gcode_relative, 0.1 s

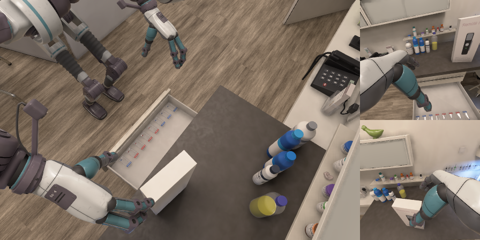R 879 -470 1259, 18 57 -80, 96 -27 2, 105, tips 21 -5 154, 30 120 155, 6 121 154. L 628 -33 1042, 19 -36 -91, -97 -20 -12, 119, tips 21 14 152, 30 -130 154, 6 -130 154. Camera 1000 -509 1773, -20 38 -90, 81 58 6

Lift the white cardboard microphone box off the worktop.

T1 G91 G1 X8.1 Y0.4 Z-5.4 A0.3 B0.0 C1.2 S105.2
T2 G91 G1 X-5.3 Y-7.1 Z-3.1 A0.9 B0.5 C-0.9 S119.0
